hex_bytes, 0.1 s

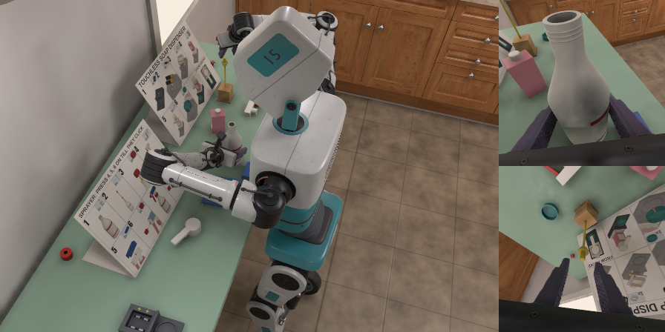R -49 1204 1580, -22 85 49, -91 0 -41, 44. L -19 1404 1276, 36 55 75, 90 0 -43, 76. Base. Camera 1457, 2 76 64, 100 -3 0

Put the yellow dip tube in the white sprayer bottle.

800800800800800800A85800800800800800800B7F800800800
